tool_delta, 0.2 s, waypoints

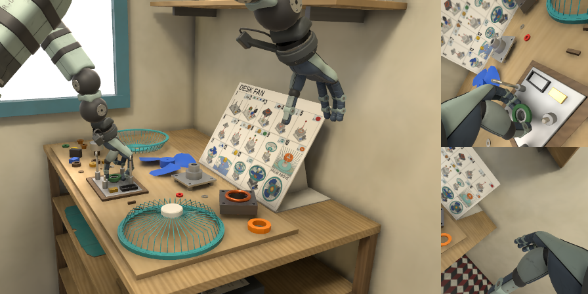R 159 157 703, 0 100 0, 86 0 52, 81, tips 13 -10 103, 18 89 104, 3 90 105, -11 90 102. L -275 432 1087, -25 97 -3, -84 -23 -50, 33, tips 13 -15 105, 20 -59 105, 5 -60 105, -9 -34 54. Base. Camera 469, 1 30 96, 100 -4 0

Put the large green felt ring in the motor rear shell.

R500500500500500500500 L500501506499501500499t500498500i500500500m500500499r500500500 B500500500
